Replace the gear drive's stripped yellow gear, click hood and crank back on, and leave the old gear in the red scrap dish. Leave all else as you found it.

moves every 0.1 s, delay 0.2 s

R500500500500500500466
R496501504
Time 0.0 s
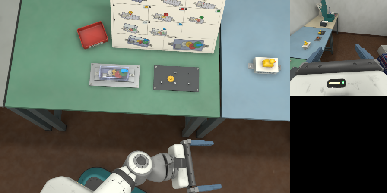C575 R555738261593536505510488401110e441677197

R491503511500501501500
R483507522501501503500
R476510533501501505500
R471511539501502505500
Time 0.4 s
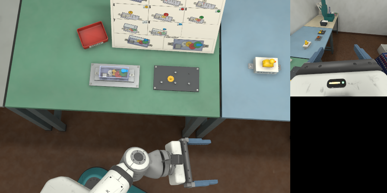C575 R552739264593537504509489401097e443677197

R468512541501502505500
R468513542502502506500
R468513542502502506500
R468514542501502505500
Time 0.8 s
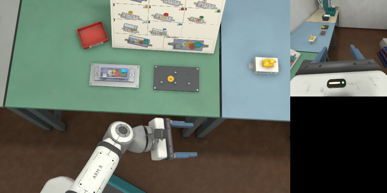C575 R539744281590543502507491401076e451676203

R468514542501502505500
R468514541501502506500
R468514541502502506500
R469515541502502505500
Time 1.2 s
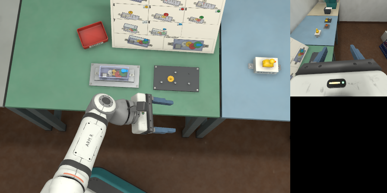C575 R527749297587549500504493400076e456675218

R469516541501502505500
R469516541501502506500
R469516541502502506500
R469518540502502505500
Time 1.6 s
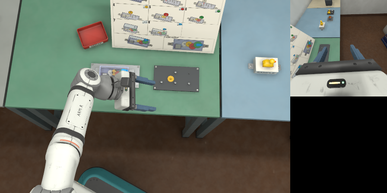C575 R511756318582557498501495400076e457678235

R469519540501502505500
R469520539501502505500
R470522539502502505500
R471524537502502506500
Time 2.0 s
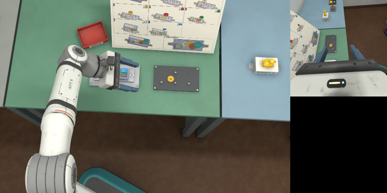C575 R498764336577563496497497400076e454684252

R474527534501502506500
R480526525501501504500
R488522515501501503500
R495513506
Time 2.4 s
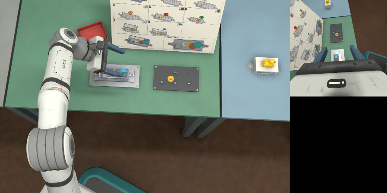C575 R486775351572569495494499400076e450694269

R499505502
hold
hold
hold
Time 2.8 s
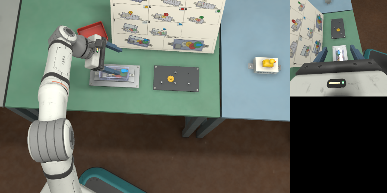C575 R484780354571571495493500400076e449698274

R501507500500500500460
R503516500500500500460
R505527501500499500460
R506535502500499500460
R505540502500499500461
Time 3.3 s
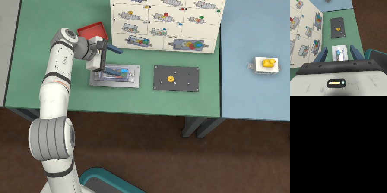C575 R485785354571571495493500400070e449699275

R505540502
R504531501
R502521500
R500512499
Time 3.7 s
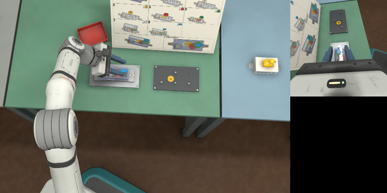C575 R487802355571571496495499400034e450705282

R500507500
R500503500
hold
R500499500500500500474
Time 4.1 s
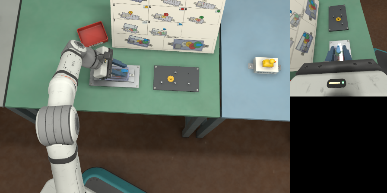C575 R487807355571571496495500400027e450707285

hold
hold
hold
hold
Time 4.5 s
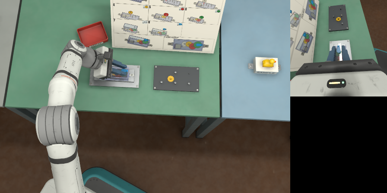C575 R487807355571571496495500400019e450708285

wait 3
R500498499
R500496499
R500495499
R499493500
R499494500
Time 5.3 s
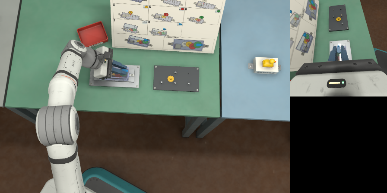C575 R487807355571571496495500400013e450707284

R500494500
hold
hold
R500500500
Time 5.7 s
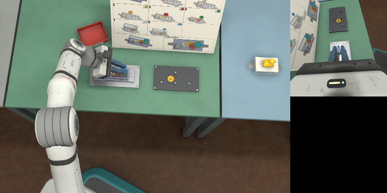C575 R487804355571571496495500400014e450706283

hold
R501499499
R504497495
R508495488
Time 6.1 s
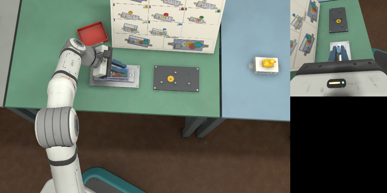C575 R487804355571571496495500400013e450706283

R516497478
R523501469
R527508465
R527514464
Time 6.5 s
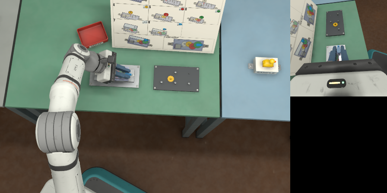C575 R491802350571571496495500400013e452702280

R525521467
R521526472
R513527482
R506524492
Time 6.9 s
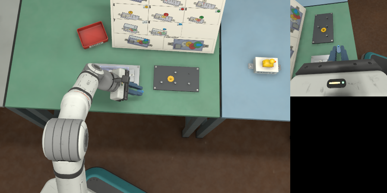C575 R503810333571571496495500400013e458698274

R501517498
R500509499
R500503500
R500501500
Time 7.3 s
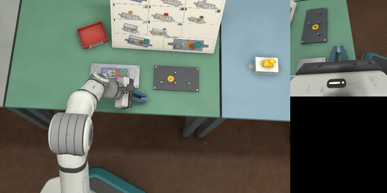C575 R506819329571571496495500400013e460701278

hold
hold
R500500500500500500511
hold
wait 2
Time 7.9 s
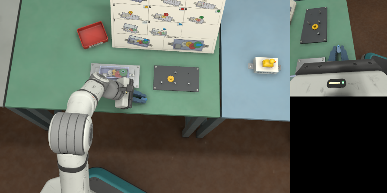C575 R506819329571571496495500400016e460701278

hold
hold
R500490500500500500538
R499480501
R494474504
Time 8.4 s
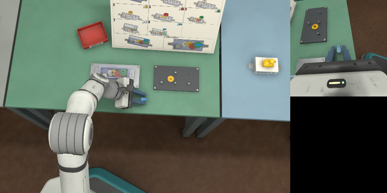C575 R506819329571571496495499400024e460701278

R488473510
R477475521
R467479529
R461486534
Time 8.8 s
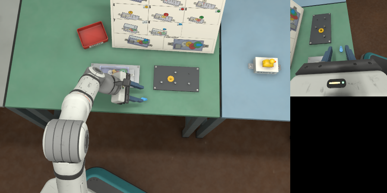C575 R502808333571571496495500400046e458697273

R460493535
R462502533
R467510529
R479518519
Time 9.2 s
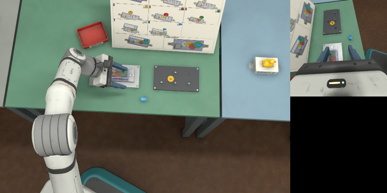C575 R488803346571570496495500400062e451701278

R491521508
R498517502
R500510500
hold
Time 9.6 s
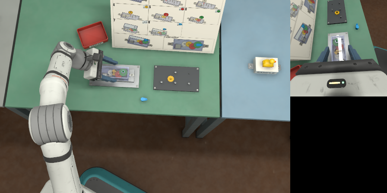C575 R478810355571570496495499400062e445709286

hold
R500500500500500500460
R500500500500500500460
R500500500500500500460
hold
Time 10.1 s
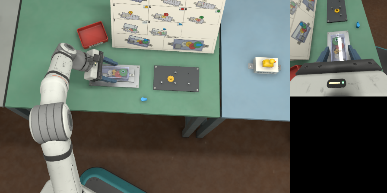C575 R478812355571570496495500400062e445710287

R500500500500500500460
R500500499500500500490
R500500499500500500490
R500500499500500500490
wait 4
R500498499
R500496499
R500494499
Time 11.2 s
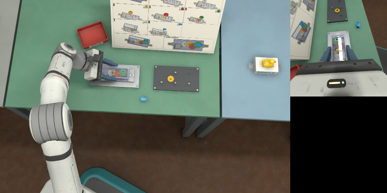C575 R478812355571570496495500400048e445710287

R500492499
R500489499
R500487499
R500493499
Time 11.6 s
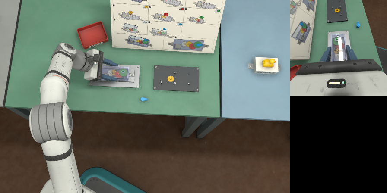C575 R478812355571570496495500400048e445710286

hold
hold
hold
R499491499
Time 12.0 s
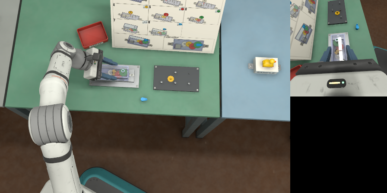C575 R478809355571570496495500400048e445709285

R498482497
R493478489
R486481480
R479494470
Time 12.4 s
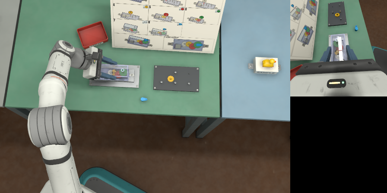C575 R478805354571570496495500400048e445707283

R475509464
R475522464
R477529468
R484531477
